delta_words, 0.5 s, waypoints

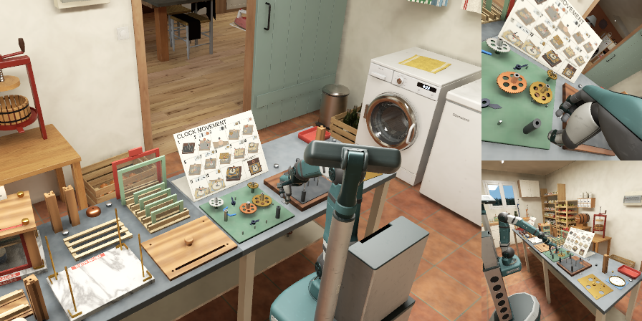R 215 1087 1468, 1 100 1, -24 0 97, 28, tips 15 25 125, 22 68 125, 4 68 125. Base. Camera 1186, 2 53 85, 100 -3 0

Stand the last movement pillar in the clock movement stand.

R left 24 down 8 near 17 ccw 3 close 1t500500500i500500501m500500500 B500500500
